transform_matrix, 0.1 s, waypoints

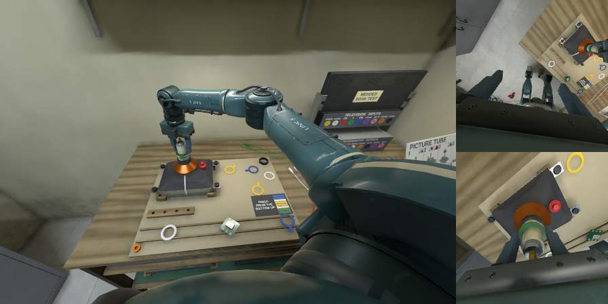R 608 -174 206, 0 0 -100, -77 -64 0, 50. L 499 182 565, 0 0 -100, 0 -100 0, 110. Base. Head -34 39. Camera 100 -49 582, 64 -44 -62, -57 -82 0
right matrix: 0.640 -0.769 0.004 0.608 -0.769 -0.640 -0.003 -0.174 0.005 -0.001 -1.000 0.206; gripper: 0.050
left matrix: 1.000 0.001 0.002 0.499 0.001 -1.000 -0.001 0.182 0.002 0.001 -1.000 0.565; gripper: 0.110
base: 0.000 0.000 0.000
head: -0.602 0.674

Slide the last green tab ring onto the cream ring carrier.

right matrix: 0.633 -0.774 0.003 0.608 -0.774 -0.633 -0.002 -0.174 0.004 -0.001 -1.000 0.206; gripper: 0.062
left matrix: 1.000 0.001 0.001 0.500 0.001 -1.000 -0.001 0.181 0.001 0.001 -1.000 0.564
head: -0.587 0.674
